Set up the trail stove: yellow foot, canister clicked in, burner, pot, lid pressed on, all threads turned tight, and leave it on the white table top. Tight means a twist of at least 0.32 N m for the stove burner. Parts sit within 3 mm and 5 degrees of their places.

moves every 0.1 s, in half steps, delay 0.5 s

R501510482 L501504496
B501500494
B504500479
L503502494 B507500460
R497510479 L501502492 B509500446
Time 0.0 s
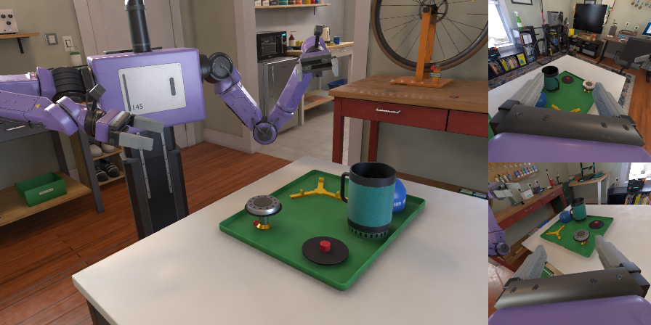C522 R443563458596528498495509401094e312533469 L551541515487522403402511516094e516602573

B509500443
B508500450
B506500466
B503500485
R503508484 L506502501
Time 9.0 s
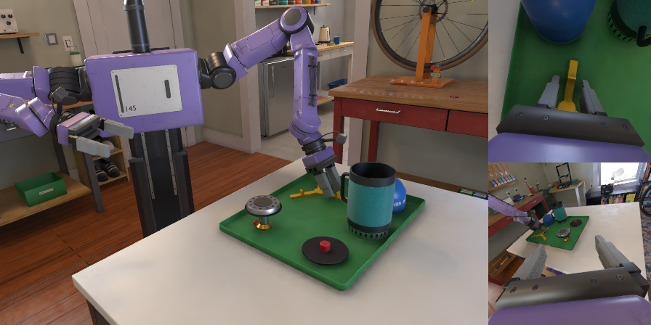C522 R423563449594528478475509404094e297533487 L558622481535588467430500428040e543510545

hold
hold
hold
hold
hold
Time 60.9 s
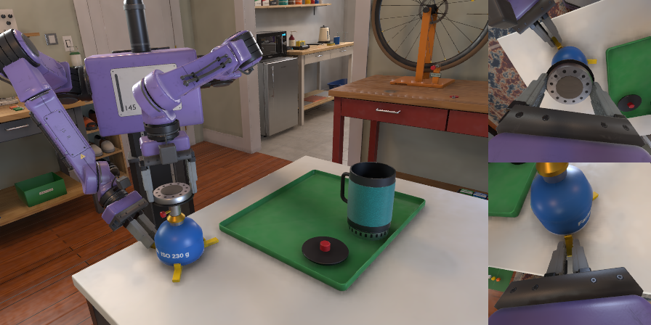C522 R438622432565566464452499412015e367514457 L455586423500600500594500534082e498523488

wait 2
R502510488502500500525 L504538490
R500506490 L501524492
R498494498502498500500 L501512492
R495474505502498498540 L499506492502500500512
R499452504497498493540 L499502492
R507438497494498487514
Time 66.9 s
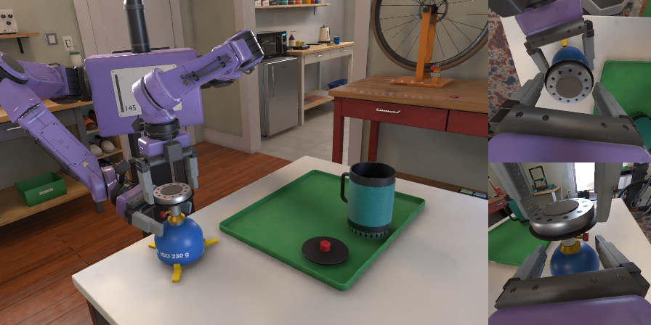C522 R454602423586524456454500411094e358525453 L455586423500600500568500573094e499523489

R469542513520502538460 L501504492500376500500
R472544512520500538460 L499502492500376500500
R471548514520500536460e553434535 L499502492500376500500
R476556510516500527482e557458526 L499504492500376500500
R481560507 L501504492500376498500
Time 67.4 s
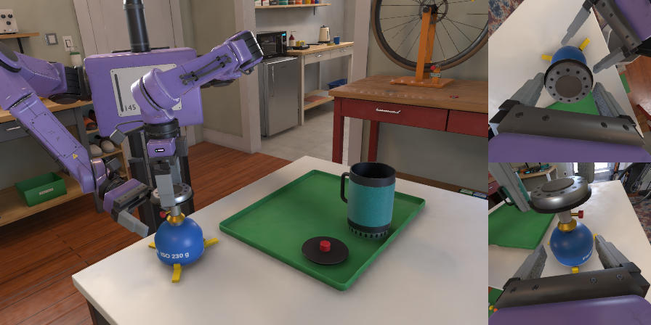C522 R444607429580544458454500411094e357515456 L455586423500600500477500597094e499523489

R492554501 L501504492500376498500
R503540496 L497504491500376498500
R507524493500500500500 L497504493500374500500
L499502494500374500500
L501502494500376500500
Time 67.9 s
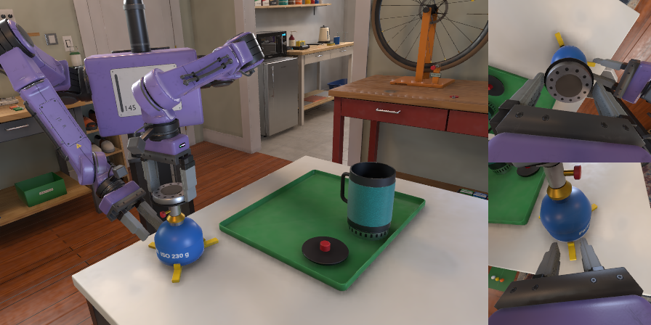C522 R438618432566566465453500412040e366509459 L455586423500600500406500535094e499524489

R503504496500500500473 L501504492500376500500
L499504492500376500500
L499504492500378500500
L499502494502390500500
L501504494502410500500
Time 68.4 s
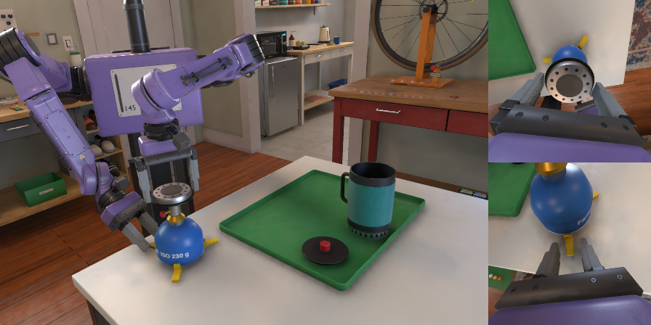C522 R438623432566567465453500412040e369513457 L455586423500600500419500441094e500525488

R503504496500500500497 L499504492502444500500
L499504492500474498500
hold
hold
hold
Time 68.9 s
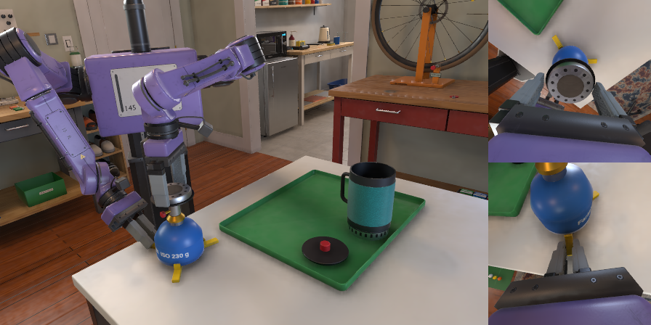C522 R438623432566567465453500412015e369513458 L455586423500600500489500401094e500526488

hold
hold
R505502497
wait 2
R505502497500498500492 L501502492502528500483
R505502497500498500492 L501502492502556502500
R503502496500500500492 L501502492502588502500
L499502492500604502500
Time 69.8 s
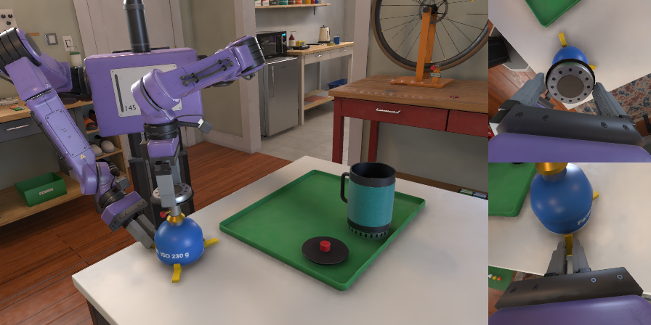C522 R438623432566567465453500412015e369513458 L455586423501600500506500400094e500526488

L499502492500616500494
L499502492500618500500
L499502492500620500500
L499502494500620500500
L499502494500620500500
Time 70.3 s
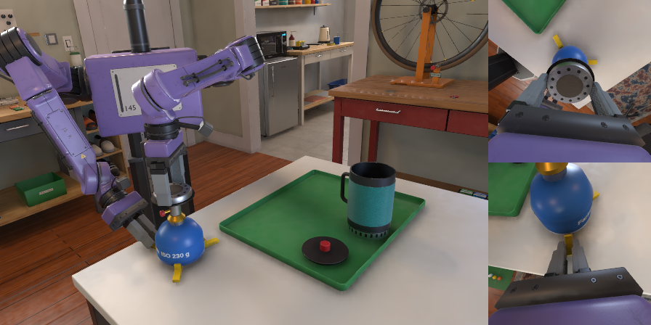C522 R438623432565567465453500412015e369513458 L455586423500600500469500405082e500526488

L499502494502618500500
L499502494502618500500
L499502494502618502500
L499502494502620502500
L499502494502618502500
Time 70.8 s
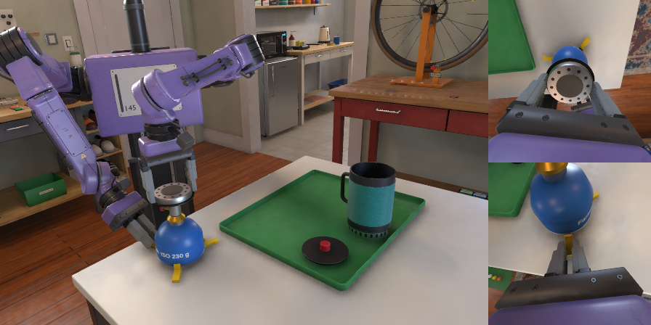C522 R438623432565567465452500412015e369513458 L455586422500600500409500459082e500525488

L497502493502604502500
L497502493502586502500
L497502493502554502500
hold
hold
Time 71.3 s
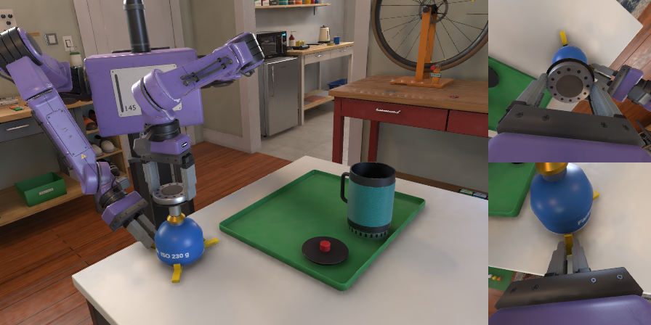C522 R438623432565567464452500412015e369513458 L455586422501600500418500557082e499524489

hold
L499502492502514502500
L499502492502530502500
L499502492502542502500
L499504492502544500500
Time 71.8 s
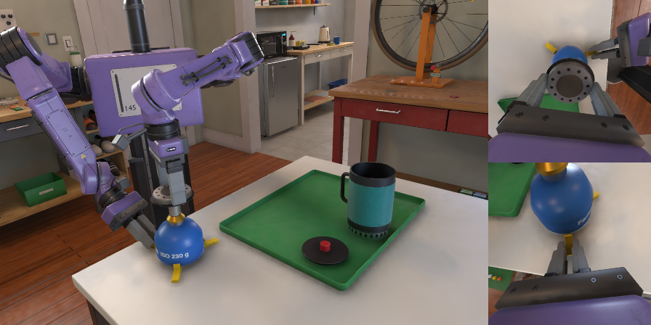C522 R438623432565567464452500412015e369513458 L455586422501600500455501589082e499524489

L499504492502544500500
L499504492502544500500
L499504492502544500500
L499504492502544500500
L499504494502544500500
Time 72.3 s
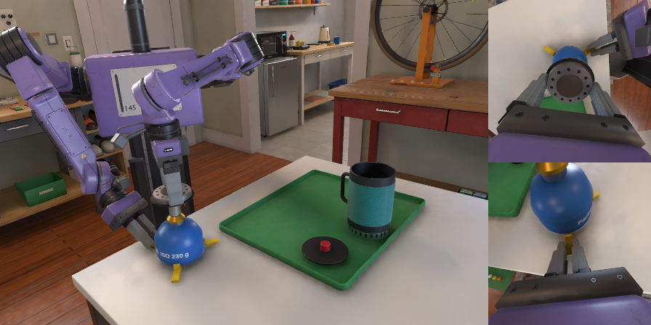C522 R438623432565567464452500412015e370512458 L455586422500600500473500596082e499524489

L499504494502544500500
L499504494502544500500
L501502492502544500500
L501502492502544500500
L499502494502544500500
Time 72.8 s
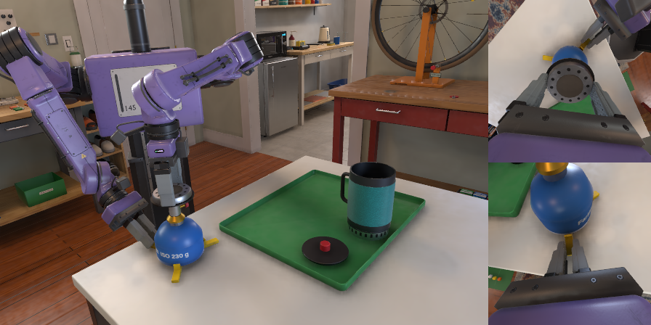C522 R438623432565567464452500412015e370513458 L455586422501600500507500600082e499523489

L499504494502544500500
L499504494502544500500
L499502494502544500500
L499502494502544500500
L501502494502544500500
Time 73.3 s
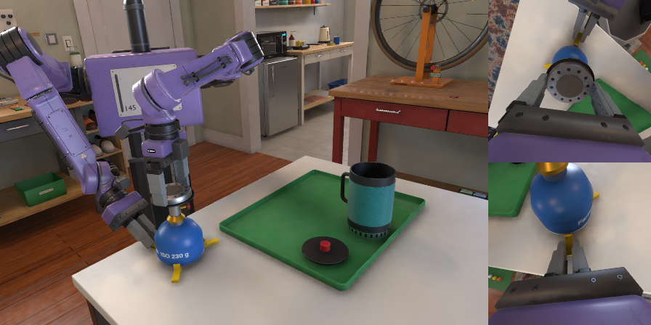C522 R438623432565567464452500412015e370512458 L455586422500600499541500591082e499523489

L501502494502542500500
L501502494502542498500
L499502494502544498500
L499502494502544498500
L499502494502544498500
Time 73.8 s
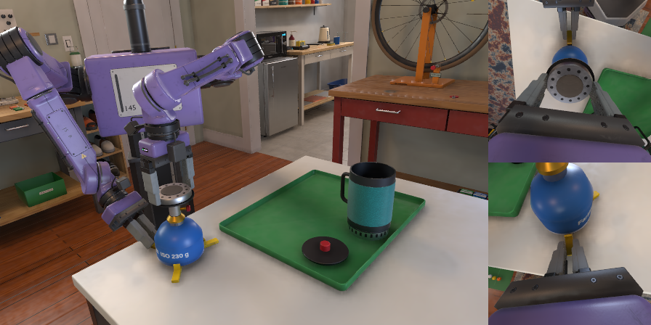C522 R438623432565567464452500412015e370512458 L455586422500600499570501571082e499523489

L501502494502544498500
L501502494502542498500
L501502494502528498500
hold
hold
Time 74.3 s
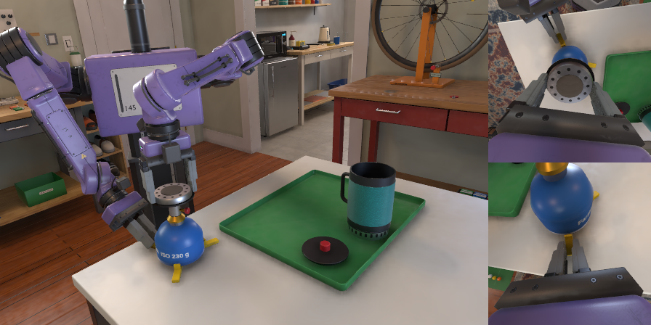C522 R438623432565567464452500412015e369513458 L455586422500600500590500543082e499523489

hold
hold
hold
hold
L499502494
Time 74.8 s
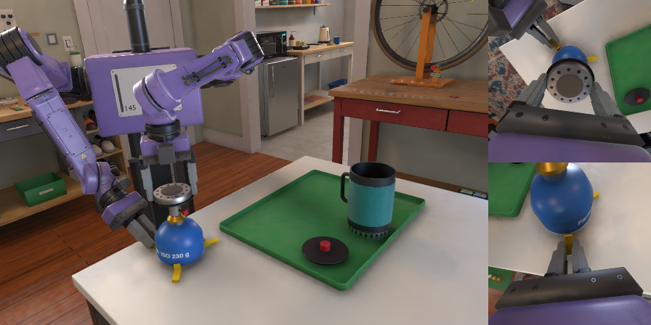C522 R438623432565567464453500412015e370513458 L455586422499600500598501522082e499523489

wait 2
L499502494500472498512
L501502494500442498500
L501502494502408498500
L501502494502390500500
L499502494500378500500
L499502494500376500500
L499502494500374498500
L499502492500378500500
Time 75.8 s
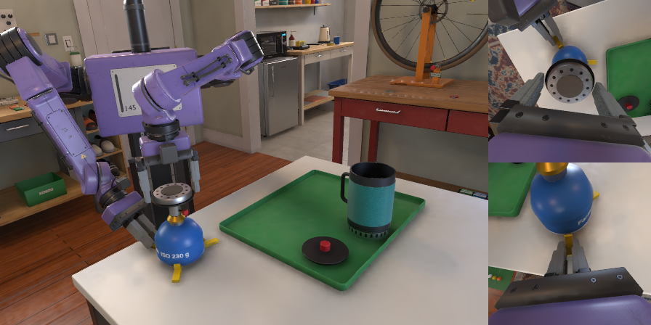C522 R438623432565567465453500412015e369513458 L455586422500600500587500550094e499523489

L499502492500390500500
L499502492500410500500
L501504494500442500500
hold
hold
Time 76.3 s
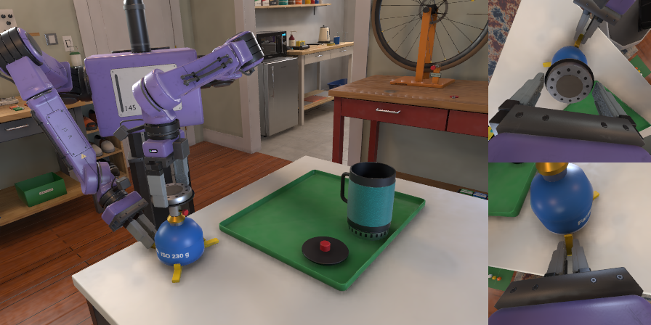C522 R438623432565567465453500412015e369513458 L455586422500600500508500600094e499523489

hold
L499502492502528500483
L499502492502556500500
L499502492502578500500
L499502494500584500500
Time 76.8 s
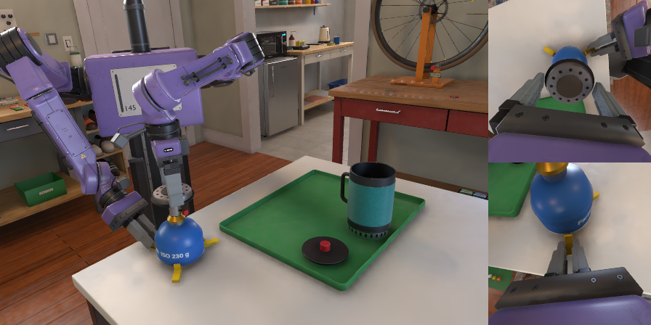C522 R438623432565567465453500412015e369513458 L455586422500600500466500594094e499524489

L499502494500586500500
L499502494502586500494
L499502494502586500500
R499504496500500500500 L499502494500488500500
hold
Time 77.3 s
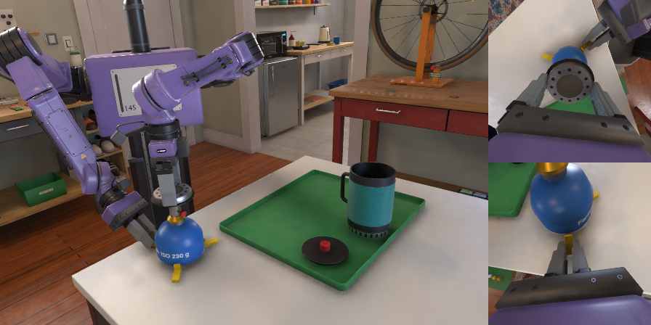C522 R438623432565567464452500412015e370513458 L455586422500600500506500600082e499524489

hold
hold
hold
R503504496500502500525 L501502492500496500512
hold
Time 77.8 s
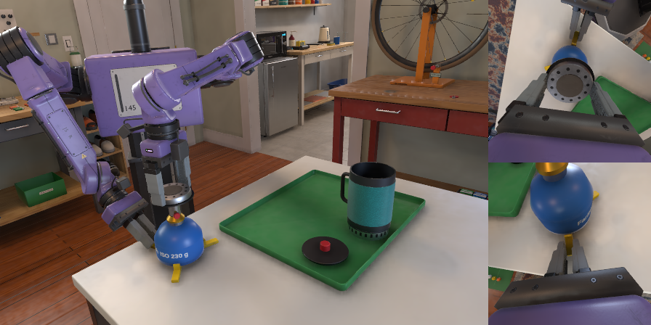C522 R438623432565567464453499412015e369513458 L455586422500600500531500595082e499523489

hold
hold
R502502498 L499502492
R498494502 L505490493
R491482505 L515478496
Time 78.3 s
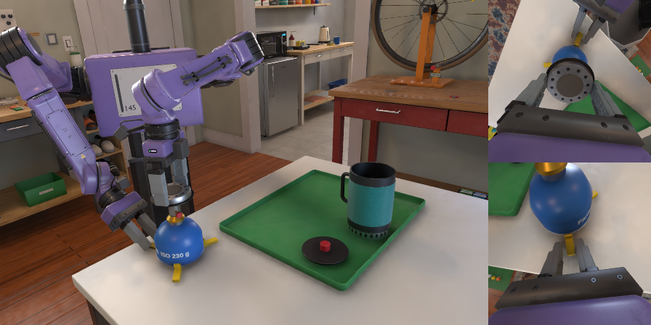C522 R438623432565567464452499412040e370512458 L455586422500600500527500596094e499523489

R482462511502500500500 L546468504498494500500
R474444520504502503500e484410550 L573466510498488500460
R460434534505506507500e506384576 L587472510496476497460
R447432538508508513500e526370604 L583482512494466497460
R438430518510512516500e516374614 L575490510492458497479
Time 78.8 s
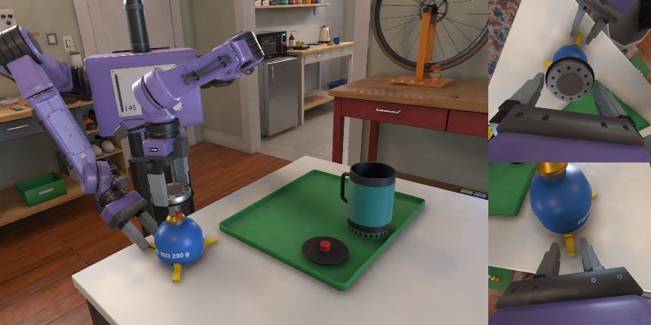C522 R437621433565567464452499412040e369511459 L456584422500600500527500596094e500522489

R439430488511512518500e479396604 L568492507492456497500
R453436456512512516500 L562494504492456497500
R466446436512510514500 L561496502492458497500
R482462436509508510500 L562498504490458496500
R492476450505504507500 L564498504490458498500
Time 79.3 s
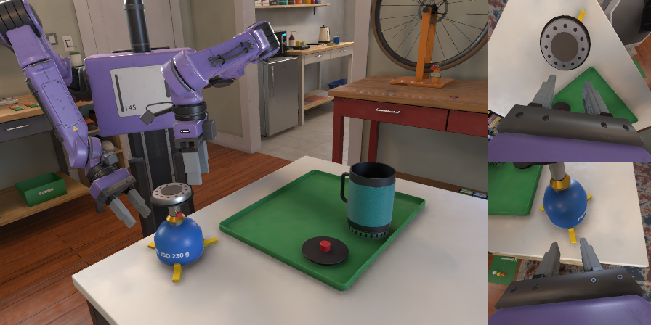C522 R427606439559572463448499415040e369491472 L474578426502600496507504600040e513517497

R501488472 L566498507490456498500
L566496507490456500500
L564498506490458500500
L562498506490458500500
L562498506488458500500
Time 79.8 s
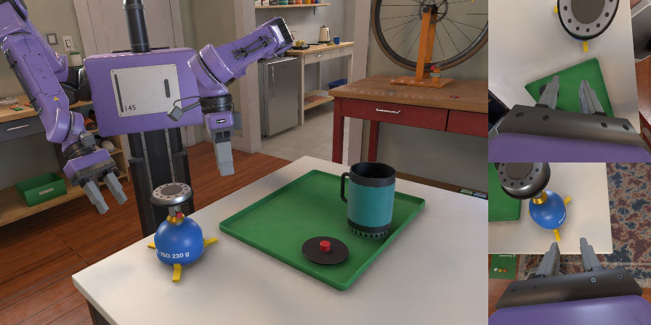C522 R419595429549580465442500419040e356486476 L488576429507599490474512596040e522516504

L564498506488458500500
L564500506488458502500
L564500506488458502500
L564500506488458502500
L564498504488460502500
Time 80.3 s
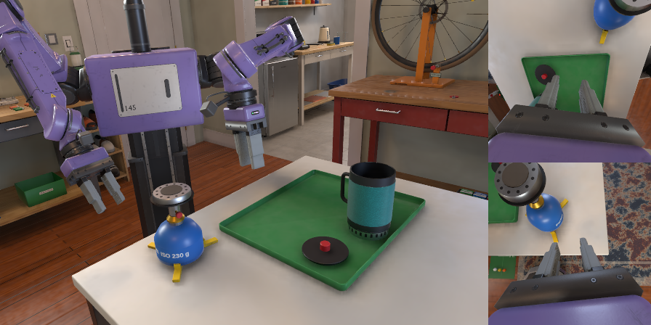C522 R419594428548580465442499419040e355487476 L502575432511598484443520580040e530516512

L564500506487460504500
L564500506487460504500
L564500506485458506500
L564500506485458506500
L564502506485460506500
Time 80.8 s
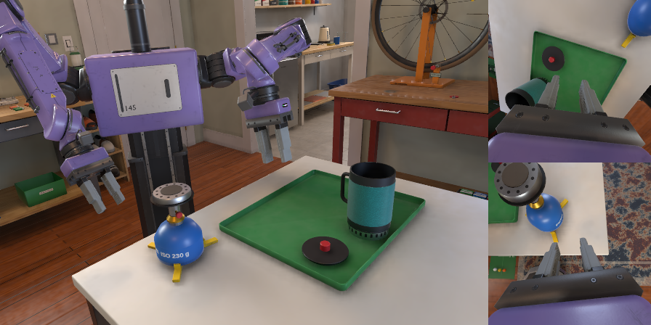C522 R419594428548580465442499419040e355487476 L516574434516596478420526555040e537517520

L566502507485460506500
L566500507485460506500
L566500507483460505500
L564502506483460507500
L564502506483460507500
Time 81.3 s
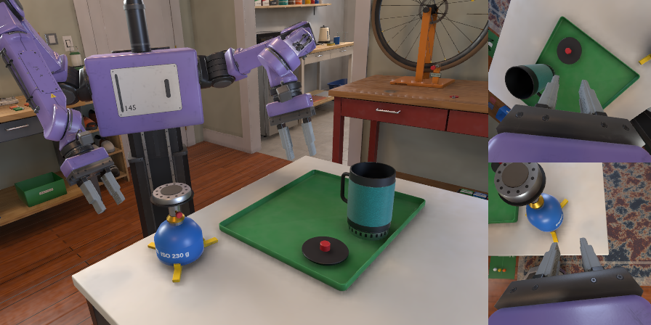C522 R419594428548580465442499419040e355487476 L531574437520594473406527523040e542520528

L564502506482460509500
L566502505482462509500
L566504507482462509500
L566504507482462509500
L566506507482462509500
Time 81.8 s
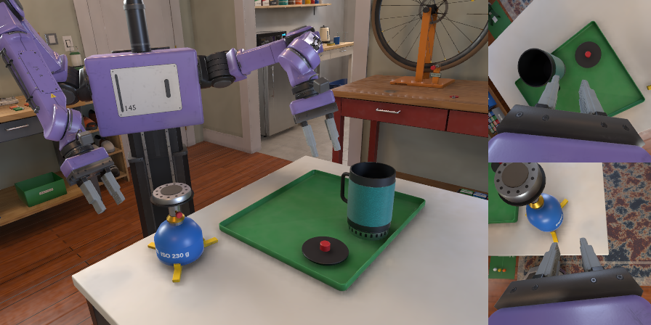C522 R419594428548580465442499419040e355487476 L545574440525591467403522489040e546523535

L568506507482462511500
L578510509482466511500
L587514512484468510500
L577522511489480506500
L558524507493488503500
